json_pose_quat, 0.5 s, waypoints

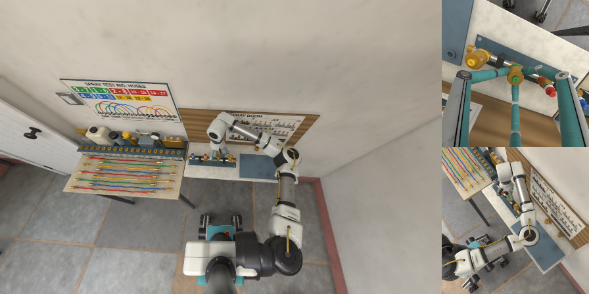R 536 22 92, 0 0 -100, 17 99 0, 26, tips 0 -19 199, 17 10 199, -17 10 199. Base. Camera 127 -4 979, 47 1 -88, 1 -100 0
{"arm": {"position": [0.536, 0.022, 0.092], "rotation": [0.002, -0.086, -0.996, 0.000], "gripper": 0.026, "thumb": [0.000, -0.019, 0.199], "index": [0.017, 0.010, 0.199], "middle": [-0.017, 0.010, 0.199]}, "base": [0.000, 0.000, 0.000]}

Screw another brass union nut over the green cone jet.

{"arm": {"position": [0.536, 0.022, 0.093], "rotation": [0.003, -0.087, -0.996, 0.000], "gripper": 0.037, "thumb": [0.000, -0.025, 0.199], "index": [0.022, 0.012, 0.199], "middle": [-0.021, 0.012, 0.199]}, "base": [0.000, -0.001, 0.000]}
